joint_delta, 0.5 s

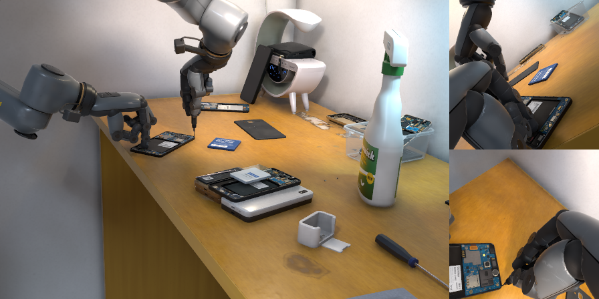R joints 41 49 -58 83 91 -45 -46, 583 -159 63, 0 1 -100, 32 95 1, 0, tips 20 40 122, 24 55 124, 6 55 124, -14 43 56. L joints 10 1 -66 65 -66 -46 97, 464 -154 16, 46 -13 -88, -85 23 -48, 0, tips 23 -44 81, 23 -39 120, 6 -44 75, -13 -40 67. Torso joints 721. Base. Camera -174 -1048 377, 65 68 -32, 73 -68 4

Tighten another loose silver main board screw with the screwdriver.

R542458522420583361287500t499514495i499493497m500489494r500500500 L503498499487499502506500t500500499i500503498m500500501r500500500 B500500500
